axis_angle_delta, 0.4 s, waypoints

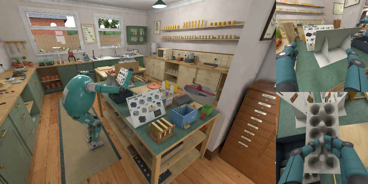R 594 -201 226, 16 60 -78, 98 -21 3, 8, tips 0 -14 146, 12 12 146, -12 12 146. L 340 466 240, 88 -47 -7, -47 -88 -6, 126, tips 0 75 145, 12 -74 147, -12 -74 147. Base. Camera -289 -1548 792, 56 71 -43, 78 -63 -1

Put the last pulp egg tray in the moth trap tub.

right position: -3.6 0.2 -0.6; rotation: -0.04 -0.02 1.00 26.2; gripper: 0.0; thumb: 0.0 0.8 -0.3; index: 0.0 -0.9 -0.4; middle: 0.0 -0.3 -0.1
left position: 0.0 0.0 0.0
base: 0.0 0.0 0.0
